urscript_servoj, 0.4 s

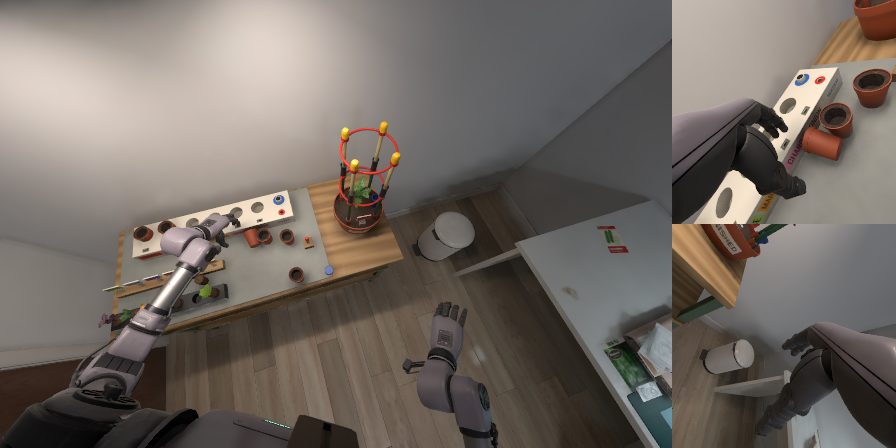R joints -43 22 133 150 47 -160, 281 -313 171, 24 -51 -83, 97 11 21, 96, tips 15 -12 123, 26 105 124, 5 106 125, -16 106 122, -40 102 103. L joints -15 38 99 32 -46 8, 415 468 133, 0 0 -100, -100 0 0, 73, tips 15 -4 125, 25 -91 125, 5 -92 125, -11 -40 66, -27 -37 59. Torso joints 674. Base. Camera 217 14 923, 39 9 -92, 23 -97 0
servoj([-0.7469, 0.3786, 2.3214, 2.6167, 0.8221, -2.7950]) # right
rq_move(0) # right
set_thumb([0.015, -0.012, 0.123]) # right
set_index([0.026, 0.105, 0.124]) # right
set_middle([0.005, 0.106, 0.125]) # right
set_ring([-0.016, 0.106, 0.122]) # right
set_little([-0.040, 0.102, 0.103]) # right
servoj([-0.2566, 0.6577, 1.7353, 0.5512, -0.8034, 0.1373]) # left
rq_move(61) # left
set_thumb([0.015, -0.004, 0.125]) # left
set_index([0.025, -0.091, 0.125]) # left
set_middle([0.005, -0.092, 0.125]) # left
set_ring([-0.011, -0.040, 0.066]) # left
set_little([-0.027, -0.037, 0.059]) # left
set_torso([0.674])
set_base([0.000, 0.000, 0.0000])

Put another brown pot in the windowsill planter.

servoj([-0.7466, 0.3786, 2.3210, 2.6188, 0.8216, -2.7953]) # right
servoj([-0.1011, 0.4811, 1.6818, 0.6489, -0.9410, -0.2946]) # left
rq_move(89) # left
set_thumb([0.015, -0.007, 0.125]) # left
set_index([0.024, -0.088, 0.125]) # left
set_middle([0.005, -0.088, 0.125]) # left
set_base([0.000, 0.000, 0.0001])
